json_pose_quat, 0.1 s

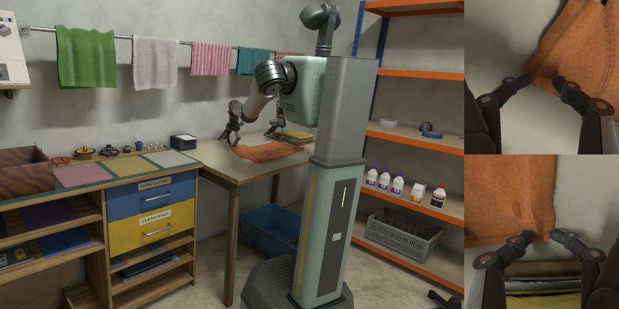R 720 -302 793, 0 1 -100, 95 30 1, 21, tips 0 -20 145, 23 101 131, 0 18 146, -23 102 130. L 702 57 789, 0 0 -100, -95 -31 0, 27, tips 0 24 145, 23 -100 131, 0 -21 146, -23 -100 131. Base. Camera -973 927 1286, 85 -44 -29, -45 -89 6
{"right": {"position": [0.720, -0.302, 0.793], "rotation": [0.003, -0.591, -0.807, -0.006], "gripper": 0.021, "thumb": [0.000, -0.020, 0.145], "index": [0.023, 0.101, 0.131], "middle": [0.000, 0.018, 0.146], "ring": [-0.023, 0.102, 0.130]}, "left": {"position": [0.702, 0.057, 0.789], "rotation": [0.000, 0.809, -0.587, -0.002], "gripper": 0.027, "thumb": [0.000, 0.024, 0.145], "index": [0.023, -0.100, 0.131], "middle": [0.000, -0.021, 0.146], "ring": [-0.023, -0.100, 0.131]}, "base": [0.000, 0.000, 0.000]}

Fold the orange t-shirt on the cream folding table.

{"right": {"position": [0.720, -0.302, 0.790], "index": [0.023, 0.103, 0.129], "middle": [0.000, 0.018, 0.147], "ring": [-0.023, 0.104, 0.129]}, "left": {"position": [0.701, 0.058, 0.786], "thumb": [0.000, 0.023, 0.145], "index": [0.023, -0.104, 0.128], "middle": [0.000, -0.021, 0.147], "ring": [-0.023, -0.102, 0.129]}}
